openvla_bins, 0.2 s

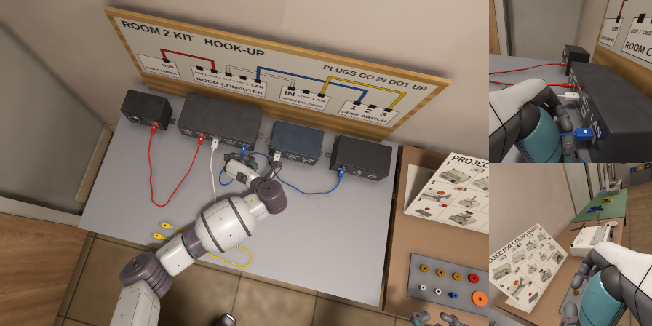R 479 383 811, 5 -50 86, 100 10 0, 14, tips 24 34 133, 26 82 135, 9 54 93. L -14 -24 1183, 5 -43 90, 99 15 2, 0, tips 24 -44 134, 28 -69 136, 9 -54 93. Base. Camera 1160, 0 -28 -96

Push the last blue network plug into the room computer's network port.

128 128 128 128 128 128 29 128 128 128 128 128 128 128 128 128 128 128 128 128 128 128 0 128 130 128 128 130 128 128 128 128 128 128 128
